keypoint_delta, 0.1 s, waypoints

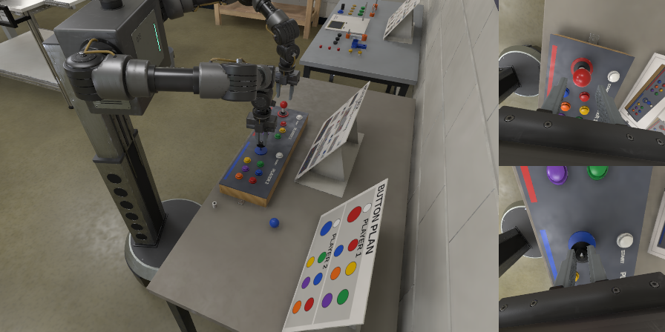R 40 801 946, 0 100 0, 96 0 -27, 19. L 150 751 1201, 0 100 0, 93 0 -37, 46. Base. Camera 907, -1 70 71, 100 1 0

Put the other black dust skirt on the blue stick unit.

R499517500519501496483501506 L500501500500499500500499499 B500500500
